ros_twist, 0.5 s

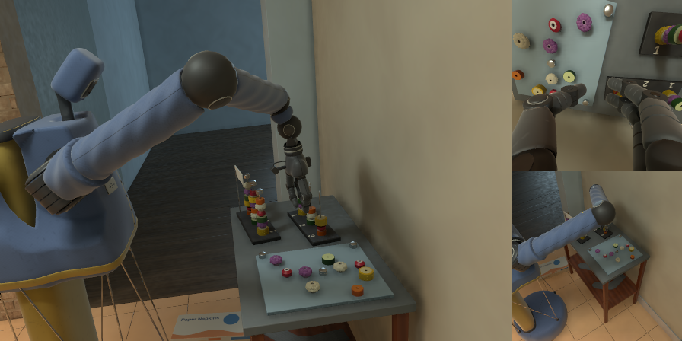R 768 -88 190, 9 1 -100, -16 99 -1, 35, tips 0 -29 176, 15 28 178, -15 28 178. Base. Camera 555 -1371 736, 5 95 -31, 99 -8 -9

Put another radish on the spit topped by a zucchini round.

twist: {linear: {x: -0.105, y: -0.172, z: -0.121}, angular: {x: -0.02, y: 0.10, z: 0.00}}
gripper: {position: 0.038}
thumb: {thumb_x: 0.000, thumb_y: -0.011, thumb_z: 0.004}
index: {index_x: 0.000, index_y: 0.010, index_z: 0.004}
middle: {middle_x: 0.000, middle_y: 0.006, middle_z: 0.004}
cmd_vel: {linear: {x: 0.000, y: 0.000}, angular: {z: 0.000}}
